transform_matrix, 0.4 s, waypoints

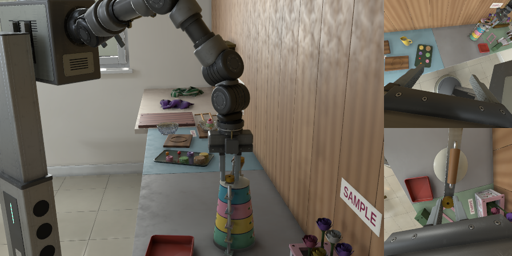R 81 -778 239, 0 0 -100, 68 -74 0, 25. L 323 -10 532, 11 -61 -78, -96 -27 8, 110. Base. Camera -706 -1345 659, 72 64 -28, 66 -75 -2
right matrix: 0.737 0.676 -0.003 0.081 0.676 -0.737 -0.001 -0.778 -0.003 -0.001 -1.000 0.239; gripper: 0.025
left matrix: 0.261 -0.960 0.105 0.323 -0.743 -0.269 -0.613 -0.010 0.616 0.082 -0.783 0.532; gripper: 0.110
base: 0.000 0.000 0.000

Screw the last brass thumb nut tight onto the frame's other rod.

right matrix: 0.984 -0.178 0.000 0.082 -0.178 -0.984 0.000 -0.778 0.000 0.000 -1.000 0.239; gripper: 0.000
left matrix: 0.261 -0.960 0.105 0.323 -0.743 -0.269 -0.613 -0.009 0.617 0.082 -0.783 0.532
